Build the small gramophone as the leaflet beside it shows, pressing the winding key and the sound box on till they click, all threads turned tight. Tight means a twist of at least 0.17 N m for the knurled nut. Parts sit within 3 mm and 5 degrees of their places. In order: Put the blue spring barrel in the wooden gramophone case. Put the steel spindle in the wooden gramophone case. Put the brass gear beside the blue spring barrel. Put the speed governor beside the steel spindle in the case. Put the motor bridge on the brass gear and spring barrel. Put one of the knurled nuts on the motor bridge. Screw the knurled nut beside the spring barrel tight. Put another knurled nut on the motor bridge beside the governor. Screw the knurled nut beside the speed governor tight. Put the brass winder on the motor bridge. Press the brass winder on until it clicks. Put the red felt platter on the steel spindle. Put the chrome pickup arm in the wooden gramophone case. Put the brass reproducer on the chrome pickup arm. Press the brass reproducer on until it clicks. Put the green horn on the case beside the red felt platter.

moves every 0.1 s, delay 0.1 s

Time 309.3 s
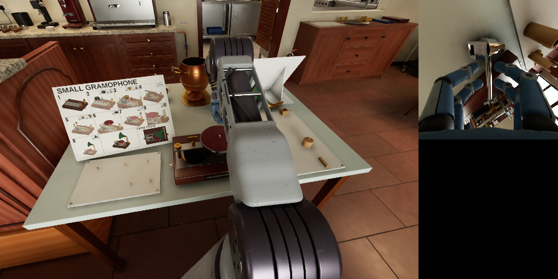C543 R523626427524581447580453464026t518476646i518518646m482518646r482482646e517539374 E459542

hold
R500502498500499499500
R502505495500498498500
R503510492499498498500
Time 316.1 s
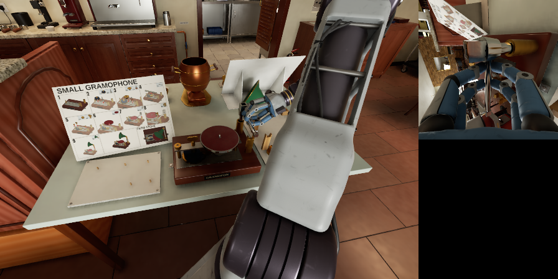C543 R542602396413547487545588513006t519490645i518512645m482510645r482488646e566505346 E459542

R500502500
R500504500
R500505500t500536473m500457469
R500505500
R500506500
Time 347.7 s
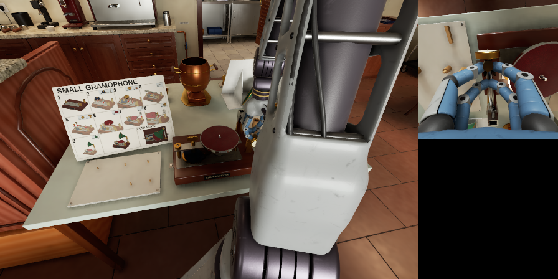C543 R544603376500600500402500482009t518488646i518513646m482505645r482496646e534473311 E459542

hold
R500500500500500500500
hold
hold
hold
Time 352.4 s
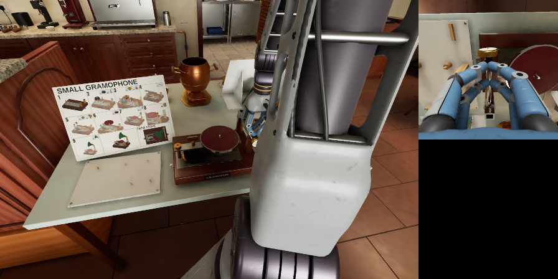C543 R544599377499600500402499481000t518493648i518506647m482508647r482494647e533472309 E459542

R501507500i500494498r500507497
R500507500t500519490i500475486m500475486r500525485
R500509500t500532479i500459469m500459468r500542467
R500509500t500539470i500452456m500452455r500548454
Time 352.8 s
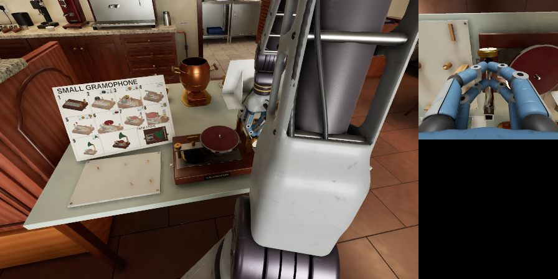C543 R544600377499600499402499481000t519493647i518504645m482507646r482496646e534472310 E459542

Ri500454458
Rm500453457
Rt499537472i500454459r500547456
hold
R499508500
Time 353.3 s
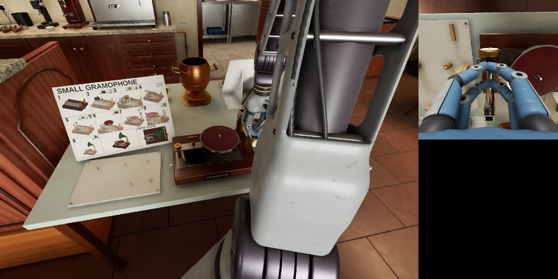C543 R544600377500600499402500481000t519494646i518503644m482506646r482497646e534473310 E459542

R499509500
R499510499
R499511499
R499511499
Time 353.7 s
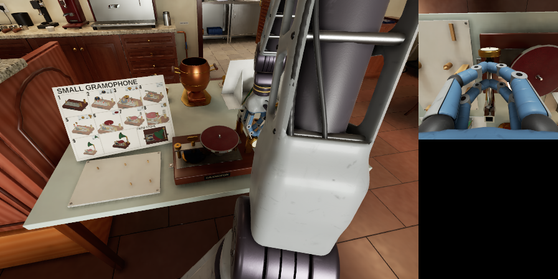C543 R544601377500600499402500481000t519494646i518503644m482506646r482497646e534473310 E459542

R499512500
R499513500
R499514500
R500501501500500500500
R499500500501500500500
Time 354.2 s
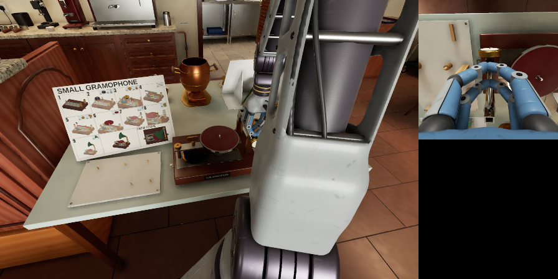C543 R545600377501600498402500481000t518495646i518503644m482506646r482497646e534473310 E459542

Rt500537472
hold
hold
hold
R500496499501501501500
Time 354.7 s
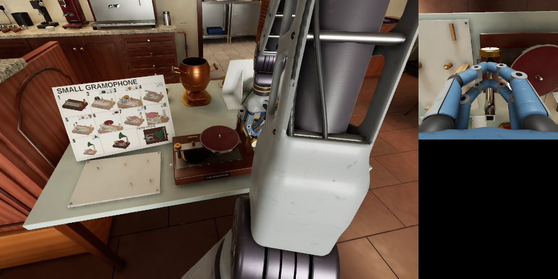C543 R544600377501600499402500481000t518494646i518503644m482506646r482497646e533473310 E459542

R500489500501500501500t500536473i500455460m500453458r500546457
R503481509501498500500t500522485i500469478m500467476r500531476
R507478520502496499500t500489499i500506499m500504497r500495497
R512485532504493498500t500470501i500537502m500534501r500463501
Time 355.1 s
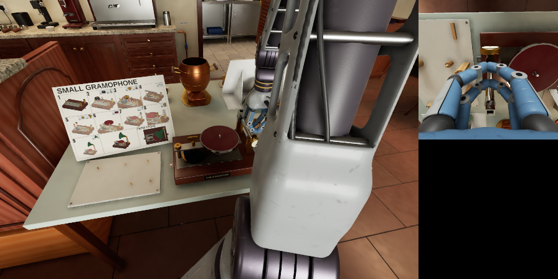C543 R545595379500600501402500479000t519493646i518503644m482506646r482497646e533472307 E459542

R515495542505490498500t500465501i500542503m500538502r500460502
R516501548505489497500t500472501r500466502
R517501548505490497500
R517500548505489496500m500505499
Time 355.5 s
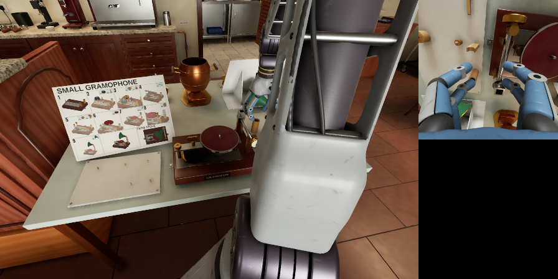C543 R552592398503600508406506466066t519458647i518541647m482541647r482459647e536476319 E459542

R518500548505489495500
R517501548506489495500
R517501548506489496500
R517500548505489496500
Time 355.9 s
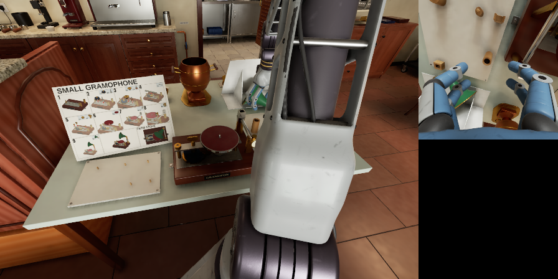C543 R560592419508598516414514451072t519456647i518544647m482543647r482456647e539484331 E459542

R517501547505489495500
R517504547506489495500
R517508547506489495500
R516514546505489495500
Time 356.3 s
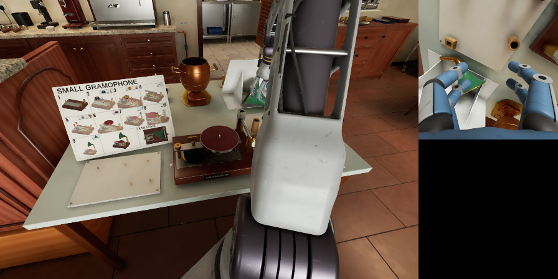C543 R567593440511596524424524439072t519456647i518544647m482544646r482456647e543494343 E459542

R516520544505489494500
R515526541505490494500
R514529538505490494500
R512530534504490494500
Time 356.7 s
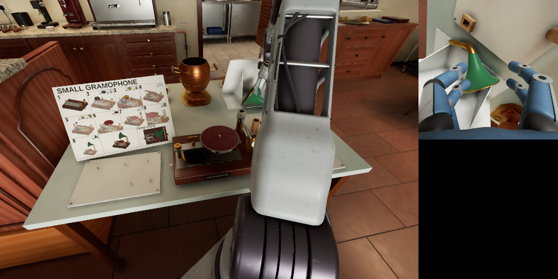C543 R574602459514594532438534430072t519456647i518544647m482544646r482456647e546508356 E459542

R511527530504492495500
R508519521503494496500
R505512512502496498500
R502505505
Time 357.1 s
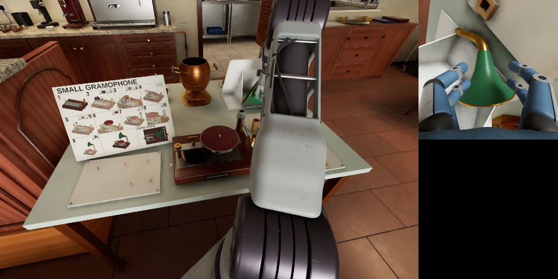C543 R578612470517591538448541425072t519456647i518544647m482544646r482456647e548518363 E459542

R501502502501500500500
hold
hold
R501505503501500499500
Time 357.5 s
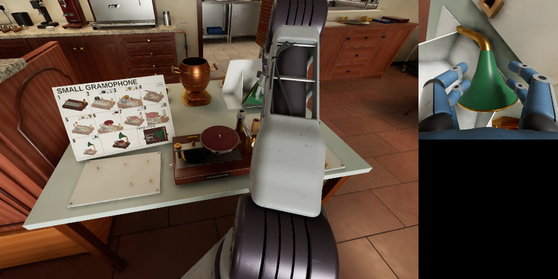C543 R579613471516591539449541425072t519456647i518544647m482544646r482456647e549519363 E459542

R503511507501501498500
R504519510
R505523511
R506526511
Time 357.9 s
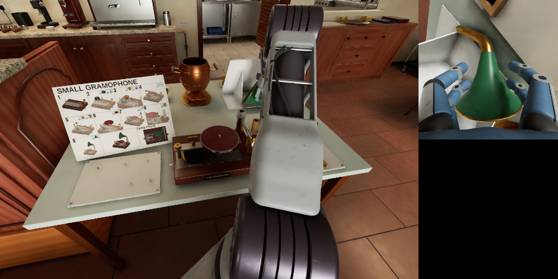C543 R580619475518590539449543425072t519456647i518544647m482544646r482456647e549526367 E459542

R505525511
R504521509
R503515506
R502507503
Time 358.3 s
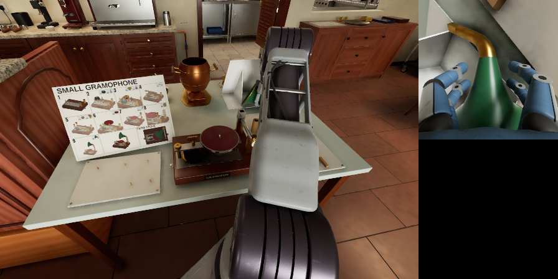C543 R582629479518590539449543425072t519456647i518544647m482544646r482456647e551535370 E459542

R500503501
hold
Rt500502500i500498500m500498500r500502500
Rt500505500i500495500m500495500r500505500
hold
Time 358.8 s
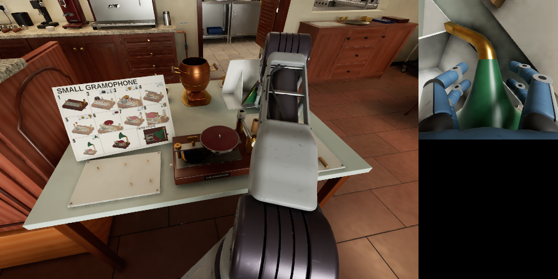C543 R582630479518590539449543425069t519458647i518542647m482542646r482458647e551536371 E459542

Rt500505500i500495500m500495500r500505500
Rt500505500i500495500m500495500r500505500
Rt500505500i500495500m500495500r500505500
Rt500505500i500495500m500495500r500505500
Rt500505500i500495500m500495500r500501500
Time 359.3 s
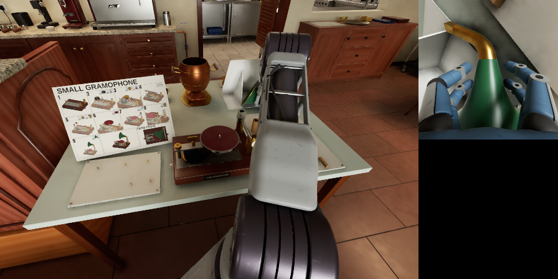C543 R582630479518590539449543425056t519464647i518537647m482536647r482463647e551536371 E459542

Rt500505500i500495500m500501500r500499500
Rt500505500i500495500m500501500
Rt500505500i500495500m500501500
Rt500505500i500495500
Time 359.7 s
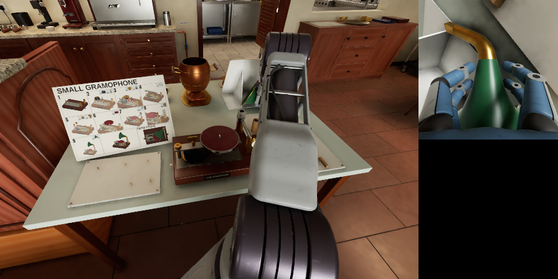C543 R582630479518590539449543425044t519471647i518530647m482536647r482463647e551536371 E459542

Rt500505500i500494500
Rt500501500i500494500
Ri500498500
Rt500512496i500485495m500484497r500516497
Rt500523491i500471488m500468491r500532491
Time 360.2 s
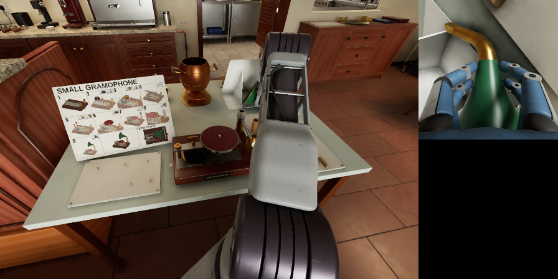C543 R582630479518590539449543425037t519473647i518526647m482536647r482463647e551536371 E459542

Rt500530487i500461480m500459484r500542484
Rm500459484r500540485
Rt499526489
hold
hold
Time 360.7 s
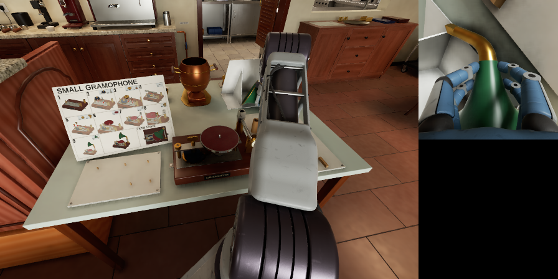C543 R582630479519590539449543425029t519478646i518523646m482533646r482467646e551536371 E459542

hold
R503496499
R506491498
R510483497
R512477496
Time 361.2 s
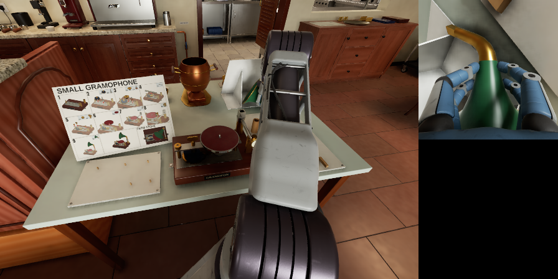C543 R585626479518590539449543425028t518478645i518522646m482533646r482467646e552533369 E459542

R514474496
R513475496
R510482496
R507487498
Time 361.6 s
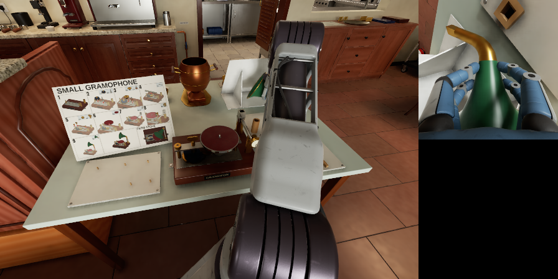C543 R590616477518590539449543426028t518478645i518522646m482533646r482467646e554528367 E459542

R503495499
hold
hold
hold
R500498497501502500500
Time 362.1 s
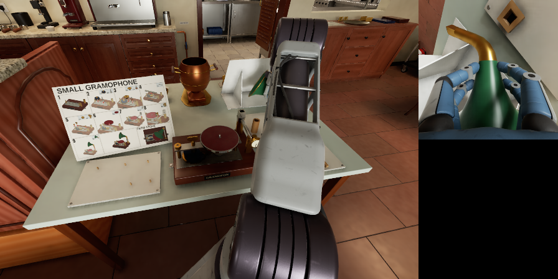C543 R591615477518590539449543425028t518478645i518522646m482533646r482467646e554528366 E459542

R499495494501505501500
R497491489501509502500
R496489485501513502500
R495487482502516503500
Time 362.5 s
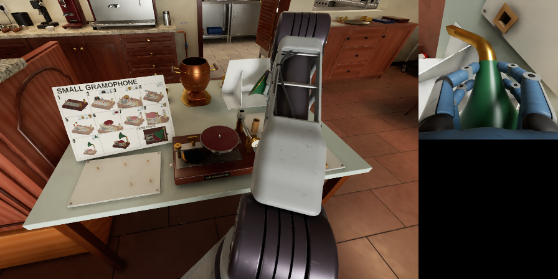C543 R590613473520590539441543432028t518478645i518522646m482533646r482467646e553521363 E459542

R495486480502517504500
R495485479502518504500
R494485479502518503500
R492485480502518503500
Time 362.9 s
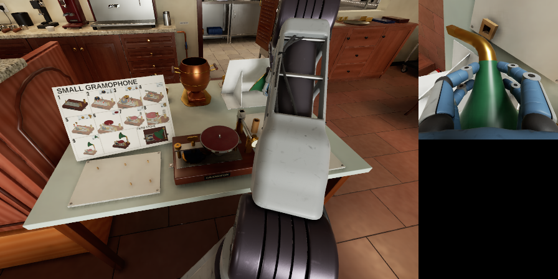C543 R588607465524590536425541448028t518478645i518522646m482533646r482467646e551513359 E459542

R492485480502519504500
R491485481502519504500
R491486482502518503500t500524489i500464482m500459483
R491488485503517502500
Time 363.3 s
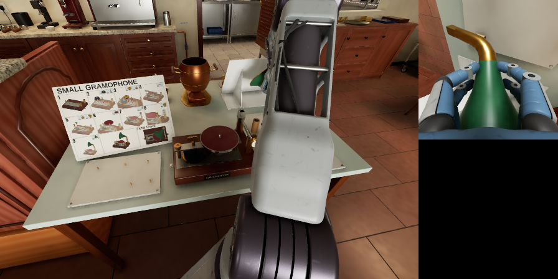C543 R584600456529590532410538476028t519478645i518522646m482533646r482467646e546503352 E459542

R492490488505518501500
R492490490506518500500
R492491490505518500500
R492490489505518500500
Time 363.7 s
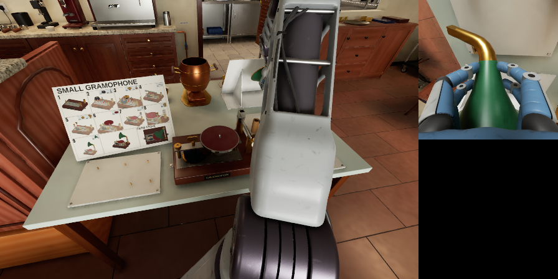C543 R581596450536588530407537503028t519479645i518522646m482533646r482467646e542498348 E459542

R491491489505518501500
R490490489505518501500
R491490490505518500500
R491490490506518500500
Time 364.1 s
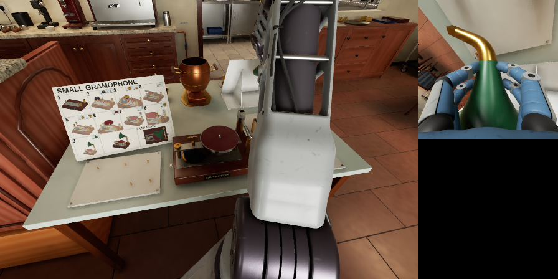C543 R577592445543587526411534531028t519479645i518522646m482533646r482467646e538495346 E459542

R490490490506518500500
R490489489505518501500
R489490489505517501500
R489490490505517500500
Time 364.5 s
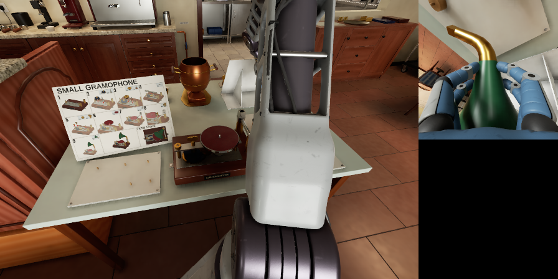C543 R574588441548585522421530554028t519479645i518522646m482533646r482467646e535493344 E459542

R490490490505518500500
R490490490505518501500
R490489490505518501500
R489490490505518500500
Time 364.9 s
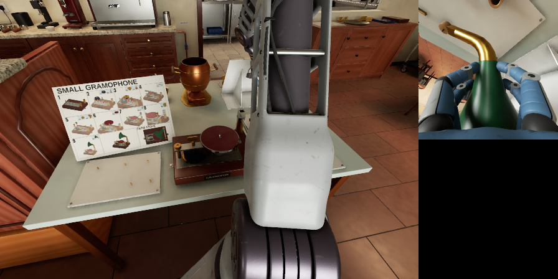C543 R569583436552584514441523577028t519479645i518522646m482533646r482467646e531491342 E459542

R490491491505516500500
R494494495503510500500
hold
hold
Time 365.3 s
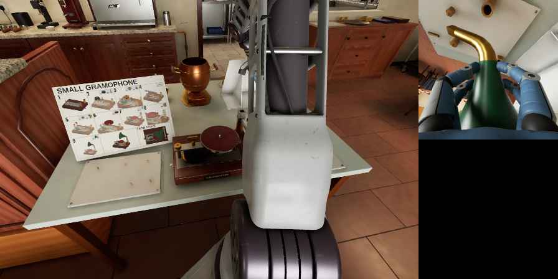C543 R566580433554583509457518588028t519479645i518522646m482533646r482467646e529490341 E459542

R500499500500500500500
R499499499501501500500
R496496496504506499500t499523491r500540484
R492492493507512497500
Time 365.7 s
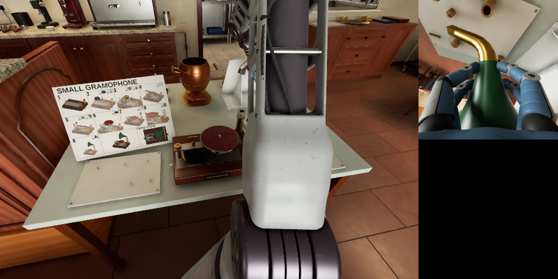C543 R565580433555583509459517589028t519479645i518522646m482533646r482467646e529489340 E459542

R490491491508515495500
R491492491509515493500
R491492492510514492500
R490492492510513492500
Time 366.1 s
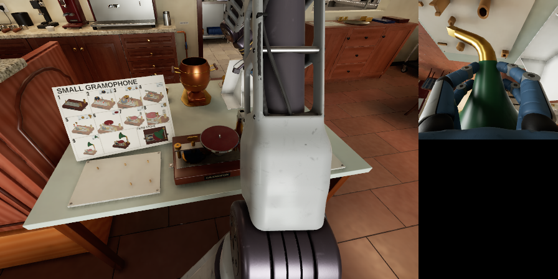C543 R562577429561579508477509597028t519478646i518522646m482533646r482467646e526488339 E459542

R490492492510513492500
R491492492510514493500
R491492492510514493500
R491492492510514492500
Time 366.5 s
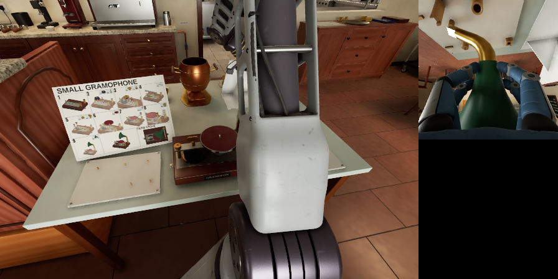C543 R558572425572569505500493600028t519478646i518522646m482533646r482467646e521488338 E459542

R490493492510514492500
R491493492510514492500i500465483
R491492492510514493500
R491492493510513493500
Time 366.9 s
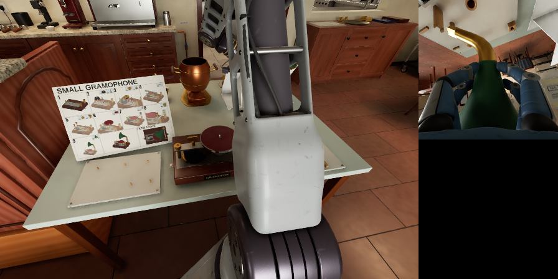C543 R554569422579561500517478596028t519478646i518522646m482533646r482467646e517489339 E459542

R491493493510513492500
R490494493510514492500
R491494493510514493500
R492494494510514493500
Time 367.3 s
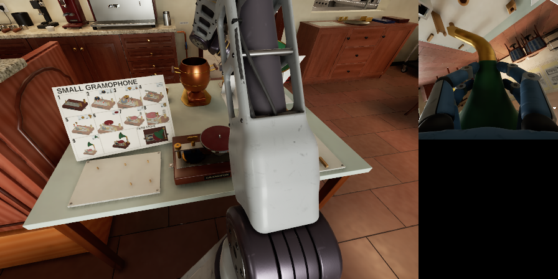C543 R550566418585552491534459585028t519478646i518522646m482533646r482467646e513492342 E459542

R492494494509514492500
R492495493509514492500
R492496494510514492500
R491496493511513493500
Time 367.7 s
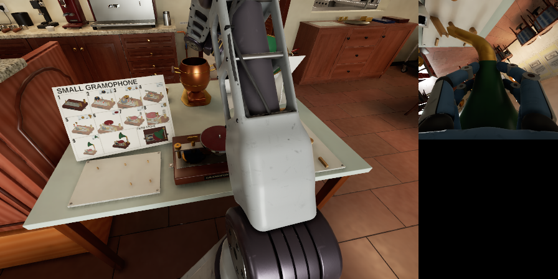C543 R547564415587545481544445571028t519478646i518522646m482533646r482467646e511495344 E459542

R487496490511512493500
R483494485512511493500
R479497481514510494500
R476500478515508495500
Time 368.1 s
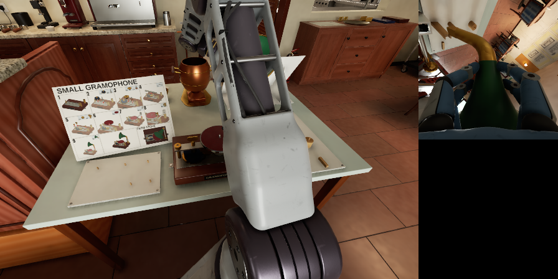C543 R540561409587540472549427548028t519478646i518522646m482533646r482467646e508496344 E459542

R476504479515507495500
R479505481513506495500
R485505486510505497500
R490503491506503499500
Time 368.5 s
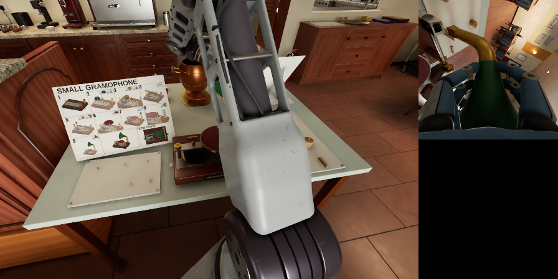C543 R531563401587540472547416527027t519478646i518522646m482533646r482467646e503493340 E459542

R496501496503502499500
hold
hold
hold
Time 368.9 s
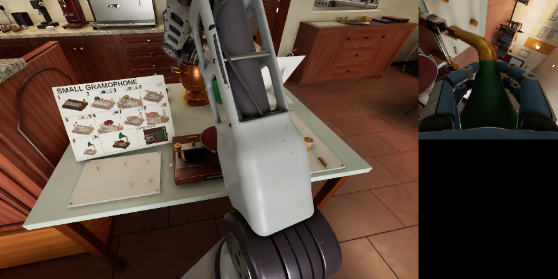C543 R529564399587540471547414522027t519478646i518522646m482533646r482467646e503493340 E459542

R500501500
R500503499500499501500
R500505498501498502500
R499505498502498502500
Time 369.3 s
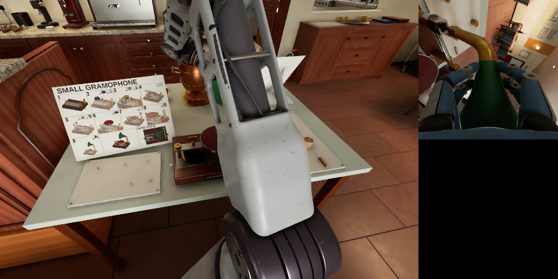C543 R529565399587541473548415522027t519478646i518522646m482533646r482467646e503493339 E459542

R499505499
R500505499
R500505499501500501500
R500505499501499501500
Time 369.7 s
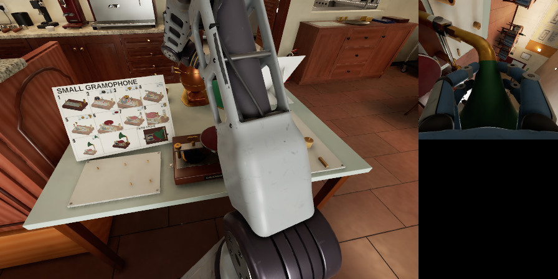C543 R529567399587543474548415522027t519478646i518522646m482533646r482467646e503492339 E459542

R500505500
R500505500
R500506500
R500506500
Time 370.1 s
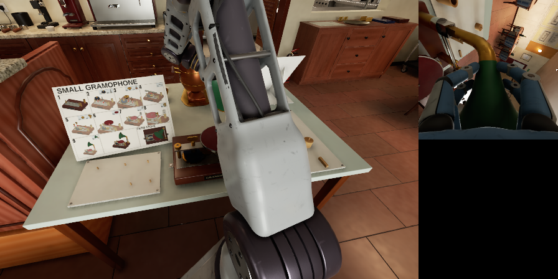C543 R529570398587543475549415521027t519478646i518522646m482532646r482467646e503493340 E459542

R499506500
R499505500
R500506500
R500506500
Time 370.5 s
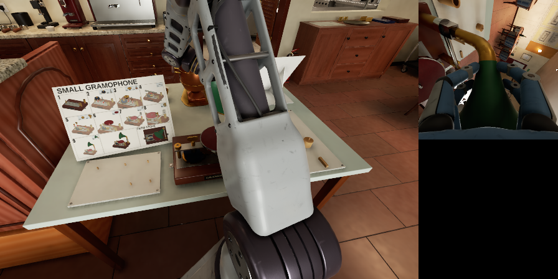C543 R529572398587543475548415522027t519478646i518522646m482532646r482467646e502494340 E459542

R500506500
R500506500
R500506500
R500506500
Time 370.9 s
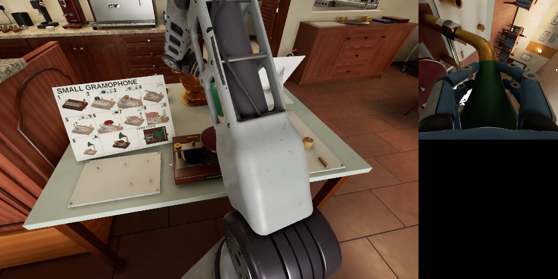C543 R529575398587543475548415522027t519479646i518522646m482533646r482467646e502495341 E459542

R500500500500500500500
hold
hold
Ri500466484m500460483r500540483
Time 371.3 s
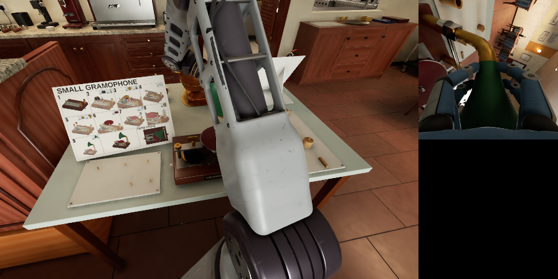C543 R529575398587543475548415522027t519479646i518522646m482532646r482467646e502495341 E459542

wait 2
Rt500520492i500470487m500465486r500535486
Rt500508497i500487496m500484496r500516496
R500500500500501501500t500499500i500500501m500500501r500500501
Ri500501500r500499500
Rm500501500
Rt500499500i500500499
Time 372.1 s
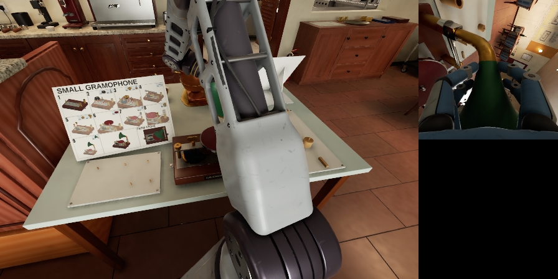C543 R529575398586543475549415521032t519476646i518524646m482535646r482464646e502495341 E459542

Rt500498500i500502500m500502500r500499500
Rt500492500i500507500m500506500r500495500
Rt500486500i500515500m500509500r500490500
Rt500485500i500516500m500511500r500486499
Rt500487500i500515500m500511500r500488500
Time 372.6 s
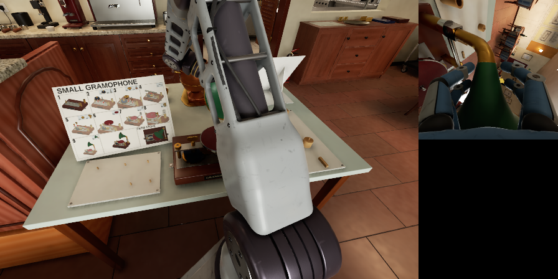C543 R529575398586543475549415521056t519463646i518536646m482543646r482455646e502495341 E459542

Rt500492500r500493500
Rm500504500r500499500
Rm500501500
Rm500498500r500503500
Rm500497500
Rm500497500r500503500
